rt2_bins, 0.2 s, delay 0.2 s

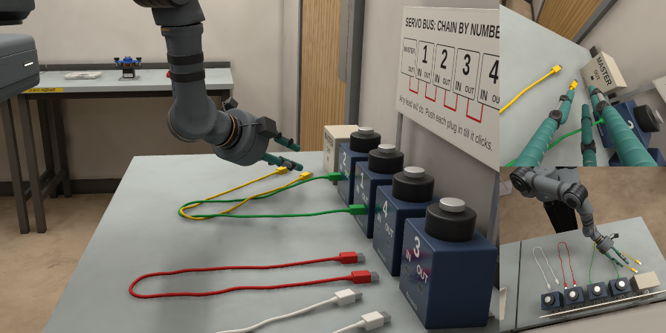R 586 371 870, 66 60 -45, 33 31 89, 36. Base. Camera 446 -684 1195, 5 95 -31, 100 -5 -1

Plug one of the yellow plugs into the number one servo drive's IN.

0 128 128 128 128 128 128 183 128 128 128
